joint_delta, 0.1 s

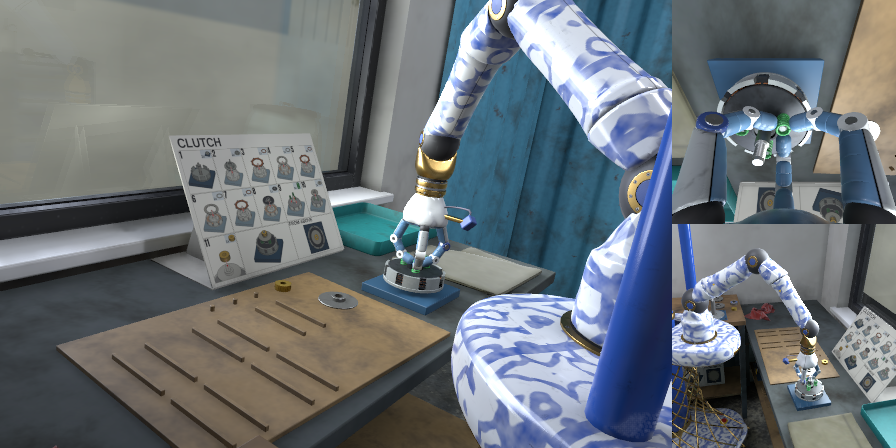R joints -9 49 -14 93 17 40 -107, 571 -12 72, 1 0 -100, -5 100 0, 16, tips 0 -17 133, 13 8 132, -14 7 132. Torso joints 529. Base. Camera -345 534 426, 90 -36 -27, -33 -93 13

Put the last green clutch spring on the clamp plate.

R498488498502496510503513t500492500i508504500m493504500 B500500500
